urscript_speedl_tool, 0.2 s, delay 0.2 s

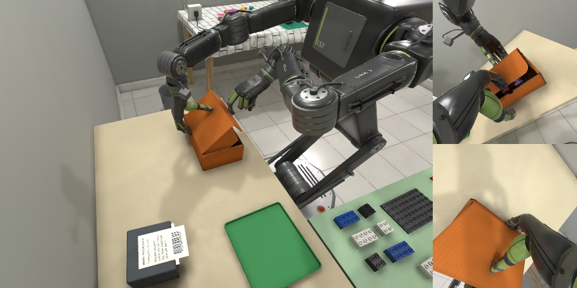R -58 515 599, 65 71 26, -66 70 -26, 96, tips 15 -11 123, 21 106 124, 4 107 125, -12 107 122, -28 103 103. L 93 503 651, -12 99 -6, 92 13 36, 58, tips 15 -10 125, 23 -83 126, 6 -83 125, -10 -41 66, -22 -39 59. Base. Camera 1415, 0 73 69, 100 -1 0

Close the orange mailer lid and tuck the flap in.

speedl(in_tool([0.001, 0.002, 0.009, -0.11, 0.01, 0.00]), a=5) # right
rq_move(0) # right
set_thumb([0.000, 0.000, 0.000]) # right
set_index([-0.001, -0.005, 0.001]) # right
set_middle([0.000, 0.000, 0.000]) # right
set_ring([0.000, 0.000, 0.000]) # right
set_little([0.000, 0.000, 0.000]) # right
speedl(in_tool([-0.002, -0.025, 0.058, 0.38, 0.01, 0.00]), a=5) # left
rq_move(99) # left
set_thumb([0.000, 0.000, 0.000]) # left
set_index([0.000, 0.000, 0.000]) # left
set_middle([0.000, 0.000, 0.000]) # left
set_ring([0.000, 0.000, 0.000]) # left
set_little([0.000, 0.000, 0.000]) # left
set_base([0.000, 0.000, 0.00])
